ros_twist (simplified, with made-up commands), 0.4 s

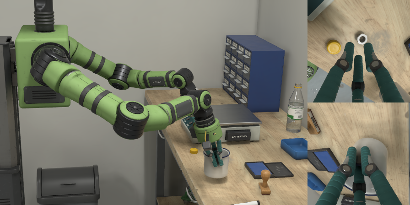R 599 -236 89, 32 -1 -95, -92 -23 -31, 9. L 624 43 85, 38 -6 -92, 91 -14 38, 18. Camera 127 -1727 790, 16 94 -31, 99 -16 2

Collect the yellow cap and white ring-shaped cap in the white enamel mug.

right_twist: {linear: {x: -0.166, y: 0.179, z: -0.003}, angular: {x: 0.08, y: 0.00, z: 0.13}}
right_gripper: {position: 0.000}
left_twist: {linear: {x: 0.000, y: 0.000, z: 0.000}, angular: {x: 0.00, y: 0.00, z: 0.00}}
left_gripper: {position: 0.018}
